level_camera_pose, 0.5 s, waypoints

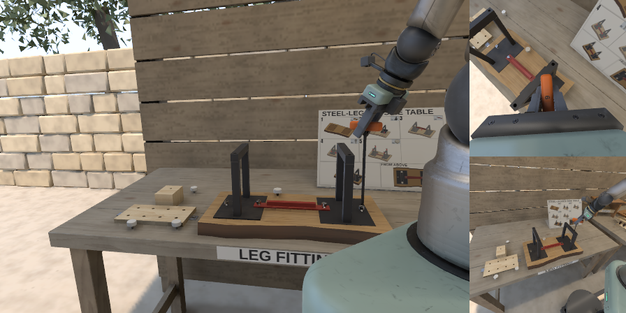R 313 114 727, -29 86 42, 83 0 56, 19. Camera 355, -1 22 98, 100 4 0
R578529432471586542583500556019

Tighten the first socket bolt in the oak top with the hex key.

R578529431458586528555500583000
